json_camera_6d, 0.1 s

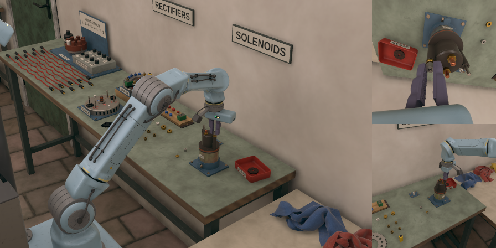R 99 23 1853, 1 88 48, -87 -23 43, 11. Camera 1080, -1 -88 -48
{"arm": {"position": [0.099, 0.023, 1.853], "rotation": [-0.485, 0.421, -0.766, -0.874, -0.228, 0.428], "gripper": 0.011}}

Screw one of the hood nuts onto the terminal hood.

{"arm": {"position": [0.101, 0.023, 1.855], "rotation": [-0.824, 0.276, -0.494, -0.566, -0.394, 0.724], "gripper": 0.007}}
